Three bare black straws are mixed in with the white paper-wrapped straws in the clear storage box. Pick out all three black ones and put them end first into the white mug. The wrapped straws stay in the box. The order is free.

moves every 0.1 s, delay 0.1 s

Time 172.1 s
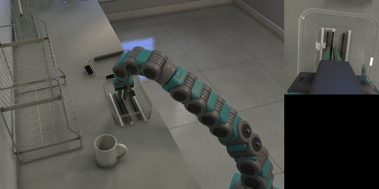C540 R475727514490595529594500533012e536675472

R501502500
hold
hold
R501500501
hold
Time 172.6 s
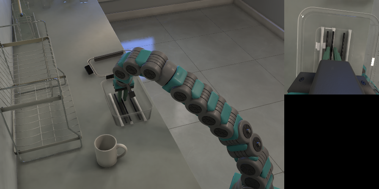C540 R475728514490595529594500533012e536675472

hold
hold
R501499500500500500496
hold
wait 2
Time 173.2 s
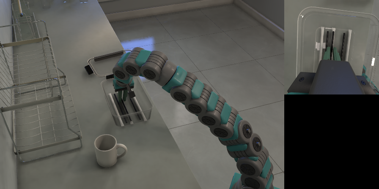C540 R475728514490595529594500533006e536675472

hold
R501497500
R501493500
R501490501
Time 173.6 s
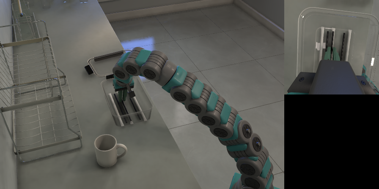C540 R475727514490595529594500533006e536675472

R501488501
R501488500e495501499
R502492500
hold
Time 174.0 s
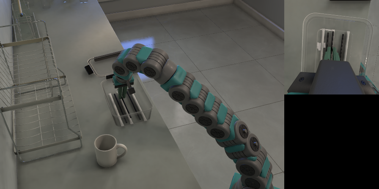C540 R475723514490595529594500533006e535675473

R501498501
hold
R501499500
hold
R501495501501500501500
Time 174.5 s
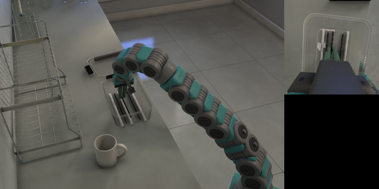C540 R475723514490595529594500533006e534675473

R500487501504499503500
R499476499508499505500
R499464498512498506500
R497459496514498507500
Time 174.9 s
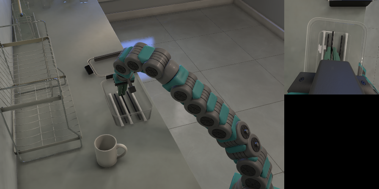C540 R474717514486593535594502534006e537673469

R497458492515498508500
R496459484516498508500
R495459475516498507500
R492465467515498506500
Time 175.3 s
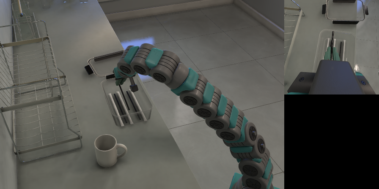C540 R473699510475580554593504537006e543666456

R491469463514498506500
R492473460514498505500
R491478458514498505500
R491480456513498505500
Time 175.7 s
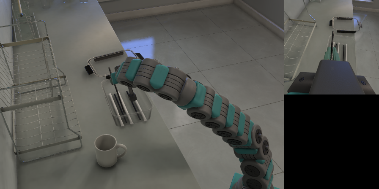C540 R469685493467564569591503541006e546666438

R492482455513498505500
R492484454514498506500
R492487453514498506500
R493489453514498507500
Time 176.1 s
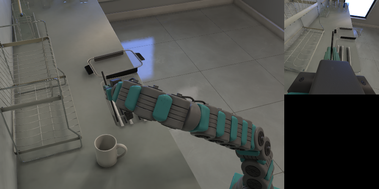C540 R464678473460545580590501544006e547672422

R493492454514498507500e502520463
R494492457513498506500e500519467
R496494464511498505500
R497495475508498504500e499514483
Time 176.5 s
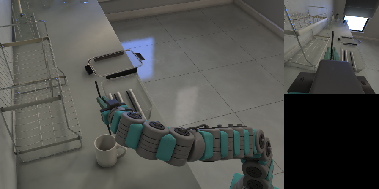C540 R461674452454524586588500547006e547680407

R499496485505499503500e500508488
R500498491e500503492
R501498496501500501500e500502496
Re499502499
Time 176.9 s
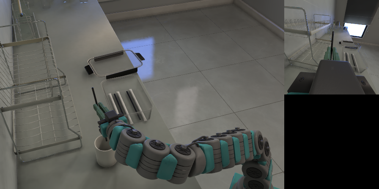C540 R460673444452515587588500548006e548684401

hold
hold
R502507499
R502517499
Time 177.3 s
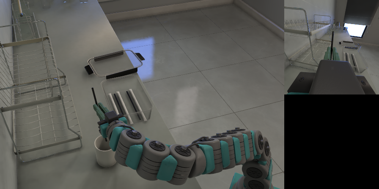C540 R460673444452514587588500548006e548684401

R502526498
R503532499500500499500
R503533498
R504531498
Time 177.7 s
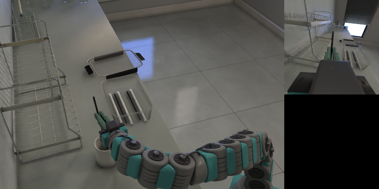C540 R460684443452514587587500548006e552687396

R502527499
R502520498e504506491
R502514500e502502494
R501508499
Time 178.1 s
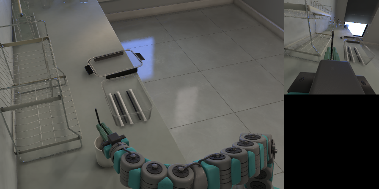C540 R461696443452514587587500549006e555691391

hold
hold
R502499501
hold
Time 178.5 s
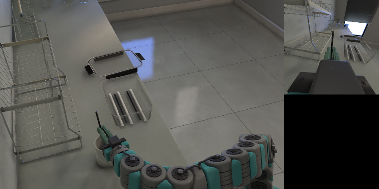C540 R461698442452514587587500548006e555692390

R501499500
R501499500500500500505
hold
hold
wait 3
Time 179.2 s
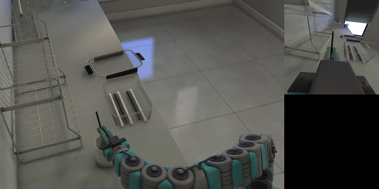C540 R461698442452514587587500549006e555692390

hold
hold
hold
hold
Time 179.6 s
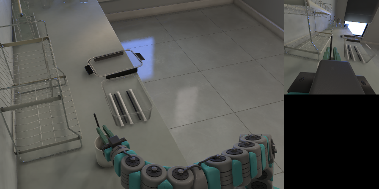C540 R461698442452514587587500549011e555692390

R501490501
R502481502498500499500
R506486508493502495500
R511495515488503491500
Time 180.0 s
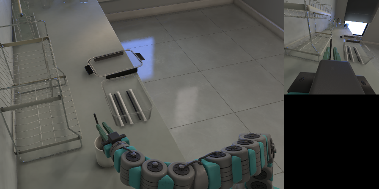C540 R461693443453517586588499548011e555689392

R513501523486504490500
R514503530486504490500
R513506536486504489500
R511508539486504489500
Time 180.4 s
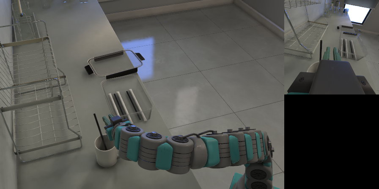C540 R466695454462542583590495544011e553678401

R510512542486505489500
R511515545486505490500
R510518547486505491500
R512519547487505491500
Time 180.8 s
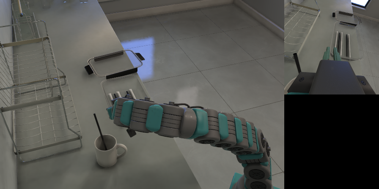C540 R470701473476564573591489540011e547670418

R513521546487505491500
R514522545487505492500
R514523545488505492500
R516523544489504493500
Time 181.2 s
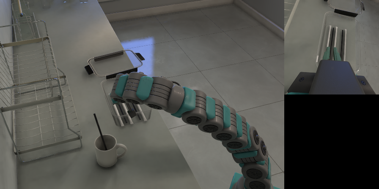C540 R475711493491580560592484535011e541669438

R516524542489504494500
R516525540489504495500
R513522533491504496500
R511515523494503497500
